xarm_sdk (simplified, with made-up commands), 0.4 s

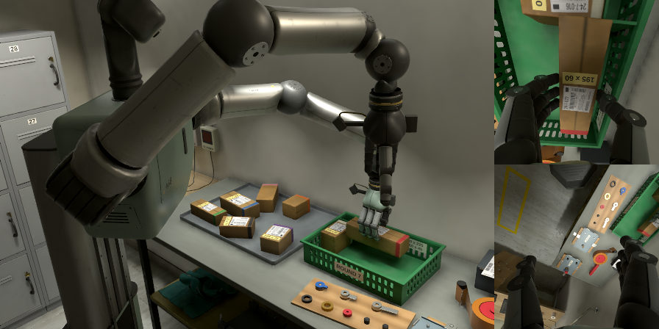R 560 0 477, 0 0 -100, 0 100 0, 126, tips 0 -75 145, 23 74 147, 0 74 147, -23 74 147. L 591 456 105, -1 0 -100, 57 82 -1, 52, tips 0 38 145, 23 -33 147, 0 -33 147, -23 -33 147. Base. Camera 479 -877 869, -19 91 -37, 98 18 -7
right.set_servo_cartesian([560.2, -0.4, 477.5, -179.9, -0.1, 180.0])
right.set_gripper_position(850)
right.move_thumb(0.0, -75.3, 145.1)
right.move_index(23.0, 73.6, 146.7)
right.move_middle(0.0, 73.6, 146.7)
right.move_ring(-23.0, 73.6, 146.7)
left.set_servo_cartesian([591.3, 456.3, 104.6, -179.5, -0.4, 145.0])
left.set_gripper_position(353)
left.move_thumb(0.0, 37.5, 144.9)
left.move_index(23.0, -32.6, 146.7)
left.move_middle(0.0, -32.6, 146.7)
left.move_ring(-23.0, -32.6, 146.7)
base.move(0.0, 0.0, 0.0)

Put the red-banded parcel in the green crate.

right.set_servo_cartesian([560.4, -0.7, 477.4, -179.9, -0.1, 180.0])
left.set_servo_cartesian([589.1, 457.7, 64.0, -179.6, -0.4, 145.0])
left.set_gripper_position(254)
left.move_thumb(0.0, 24.2, 142.8)
left.move_index(23.0, -25.1, 145.6)
left.move_middle(0.0, -25.1, 145.6)
left.move_ring(-23.0, -25.1, 145.6)
